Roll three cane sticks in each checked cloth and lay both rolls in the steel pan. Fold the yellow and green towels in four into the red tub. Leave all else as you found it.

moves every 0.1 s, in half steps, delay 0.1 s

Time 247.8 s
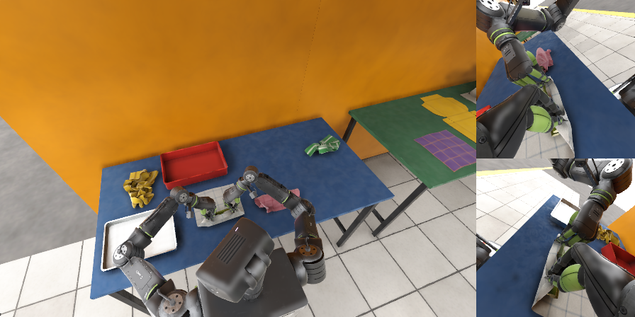C549 R491756393506598483403501475000t514537625i521547625m503546625r488547622l472549609e571738379 L461756383505598481408498462000t513460625i520448626m504451625r488453622l473451609e395722324

R491502522490500498500 L492502520491500496500
R491502522493500497500 L492504520492500499500
R492504520493500497500 L494506521492500499500
R494508521493500497500 L493508519494500498500
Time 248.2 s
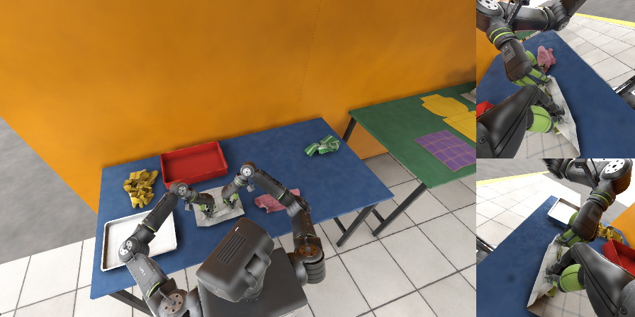C549 R489757398507597476403501475000t514537625i521547625m503546625r488547622l472549609e566736381 L459758388508596474408497462000t513460625i520448626m504451625r488453622l473451609e399722328

R492510520493500497500 L493510517494500498500
R493512519494500498500 L493512517494500498500
R493512517496500499500 L496512516496500499500e514498514
R496514516 L496514516e512496513
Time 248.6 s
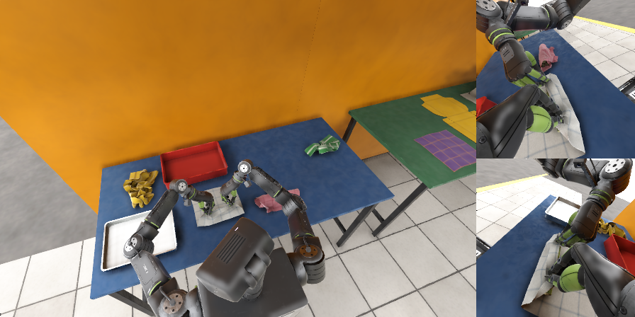C549 R487760403509595472403502475000t514537625i521547625m503546625r488547622l472549609e561735382 L458761391510595471407498462000t513460625i520448626m504451625r488453622l473451609e402723331

R495516513 L494514515
R496518511504500501500 L496516511504500501500
R496518509506500502500 L497518507507500503500
R498516506509500504500 L499522504509500504500
